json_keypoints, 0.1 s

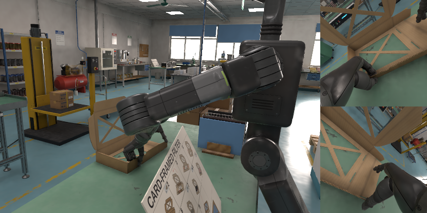R 468 -184 48, -16 -9 -98, 97 -20 -14, 96, tips 15 -12 123, 24 106 124, 6 106 126, -10 40 66, -22 40 59. L 452 49 17, -16 -10 -98, -99 5 15, 0, tips 13 -40 123, 20 -50 124, 7 -51 123, -10 -43 56, -22 -41 51. Base. Camera -7 856 502, 40 -89 -23, -91 -41 4
{"right": {"points": [486.7, -173.1, 166.5, 411.6, -172.4, 56.3, 524.3, -195.3, 40.5], "thumb": [14.8, -12.3, 123.0], "index": [24.0, 105.8, 124.3], "middle": [6.2, 106.2, 125.6], "ring": [-9.8, 40.3, 65.8], "little": [-21.6, 39.6, 59.1]}, "left": {"points": [471.0, 61.1, 135.3, 442.2, 49.1, 19.0, 461.9, 48.0, 15.9], "thumb": [12.9, -39.5, 123.4], "index": [20.3, -49.6, 123.7], "middle": [6.5, -51.1, 122.8], "ring": [-10.4, -43.1, 56.2], "little": [-21.8, -41.2, 51.2]}, "base": [0.0, 0.0, 0.000]}

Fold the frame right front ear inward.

{"right": {"points": [500.2, -175.3, 151.7, 431.0, -171.8, 37.9, 543.9, -196.5, 27.6], "thumb": [14.8, -12.5, 123.7], "index": [24.1, 106.1, 124.4], "middle": [6.3, 105.9, 125.5], "ring": [-9.9, 40.0, 65.3], "little": [-21.4, 39.5, 58.8]}, "left": {"points": [468.1, 62.6, 121.4, 437.6, 51.6, 5.4, 457.3, 50.6, 2.0], "thumb": [20.1, -75.9, 103.1], "index": [19.1, -35.8, 116.3], "middle": [4.3, -37.4, 115.0], "ring": [-10.6, -43.3, 56.1], "little": [-21.3, -41.4, 50.7]}}
